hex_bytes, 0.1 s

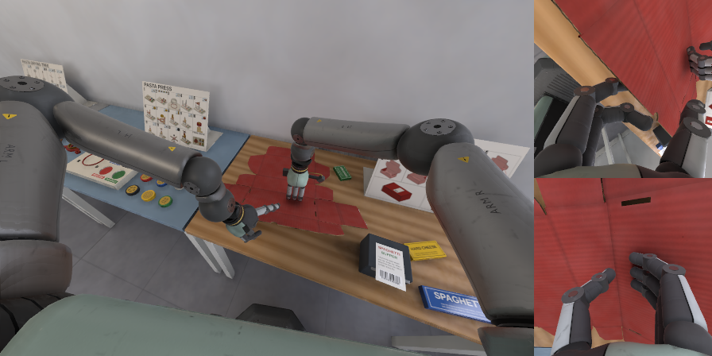R 117 604 455, 1 100 0, -21 0 -98, 21, tips 0 -20 145, 23 18 147, 0 18 147, -23 18 147. L -39 545 270, 30 93 23, 75 -37 54, 60, tips 0 99 130, 23 6 137, 0 22 97, -23 0 140. Base. Camera 641, 0 75 67, 100 0 0

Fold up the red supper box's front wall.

7F981381D800800800D5F8008008008008008008008008008008008007E07978B480080080086A800800800800800800800800800800800800800800800
